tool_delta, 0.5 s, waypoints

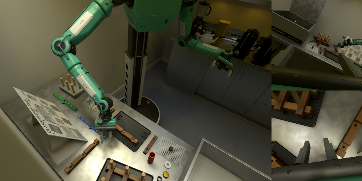R -114 768 407, 5 83 -55, -100 0 -9, 34. L 611 531 812, -53 11 -84, -82 -29 49, 110. Base. Camera 848, 5 68 73, 100 -7 0

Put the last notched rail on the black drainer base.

R523593515464501553500 L500500500500500500500 B500500500
